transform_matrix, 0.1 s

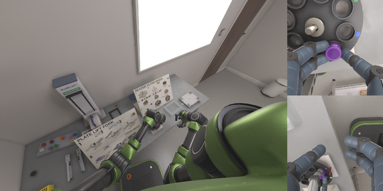R 339 -412 916, 8 9 -99, -100 -4 -9, 30, tips 0 -24 146, 12 23 146, -12 23 146. L 399 -263 858, 5 0 -100, 0 -100 0, 17, tips 0 17 146, 12 -18 146, -12 -17 146. Base. Camera 105 -27 1678, 61 -21 -77, -32 -95 0
right matrix: 0.047 -0.995 0.083 0.339 -0.995 -0.039 0.093 -0.412 -0.089 -0.086 -0.992 0.916; gripper: 0.030; thumb: 0.000 -0.024 0.146; index: 0.012 0.023 0.146; middle: -0.012 0.023 0.146
left matrix: 0.999 -0.004 0.046 0.399 -0.004 -1.000 -0.001 -0.263 0.046 0.001 -0.999 0.858; gripper: 0.017; thumb: 0.000 0.017 0.146; index: 0.012 -0.018 0.146; middle: -0.012 -0.017 0.146
base: 0.000 0.000 0.000

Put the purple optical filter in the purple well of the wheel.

right matrix: 0.047 -0.995 0.082 0.339 -0.995 -0.039 0.092 -0.412 -0.088 -0.086 -0.992 0.916; middle: -0.012 0.022 0.146
left matrix: 0.999 0.013 0.045 0.399 0.013 -1.000 0.001 -0.262 0.045 0.000 -0.999 0.857; gripper: 0.020; thumb: 0.000 0.019 0.146; index: 0.012 -0.020 0.146; middle: -0.012 -0.019 0.146
